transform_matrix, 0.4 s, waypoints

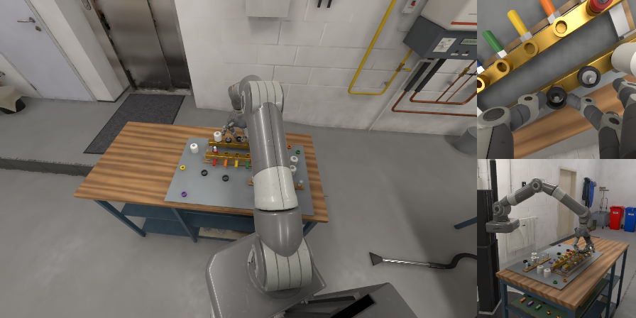R 722 -168 116, -2 0 -100, 89 46 -2, 29, tips 0 -27 175, 30 95 176, 0 25 177, -30 96 176. Base. Head -22 51. Camera 11 127 861, 59 -24 -77, -38 -92 0
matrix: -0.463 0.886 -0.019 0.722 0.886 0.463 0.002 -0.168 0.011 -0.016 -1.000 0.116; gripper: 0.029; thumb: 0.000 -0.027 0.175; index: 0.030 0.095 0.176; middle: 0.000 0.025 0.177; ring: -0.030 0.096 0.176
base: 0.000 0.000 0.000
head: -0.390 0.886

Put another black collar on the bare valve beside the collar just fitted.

matrix: -0.463 0.886 -0.016 0.723 0.886 0.463 0.010 -0.166 0.016 -0.009 -1.000 0.109; gripper: 0.014; thumb: 0.000 -0.009 0.168; index: 0.030 0.094 0.176; middle: 0.000 -0.002 0.166
